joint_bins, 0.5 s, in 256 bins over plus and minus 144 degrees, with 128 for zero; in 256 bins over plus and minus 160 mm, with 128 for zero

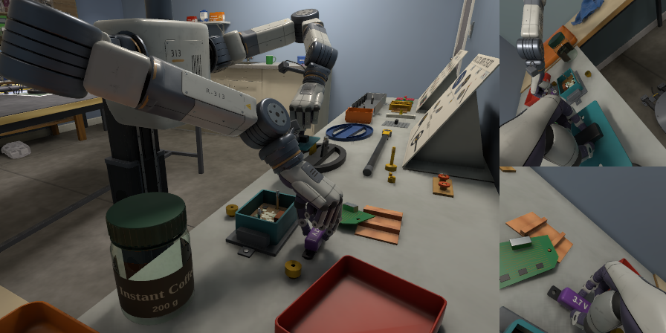R joints 99 49 -119 110 48 -53 79, 575 -213 29, 0 0 -100, 100 1 0, 11, tips 15 28 124, 15 63 125, 6 45 62, -10 43 56, -22 42 51. L joints 113 46 -119 118 -59 40 144, 429 80 124, 0 0 -100, 0 100 0, 9, tips 15 -30 124, 15 -63 125, 7 -45 62, -11 -43 56, -22 -41 51. Torso joints 729. Camera 708 -724 354, -44 82 -35, 88 47 -1

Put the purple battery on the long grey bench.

128 128 128 128 128 128 128 38 127 116 130 126 139 130 128 128 128 128 128 128 128 128 128 128 128 128 128 128 128 128 0 128 128 128 128 128 128 128 128 128 128 128 128 128 128 128 128
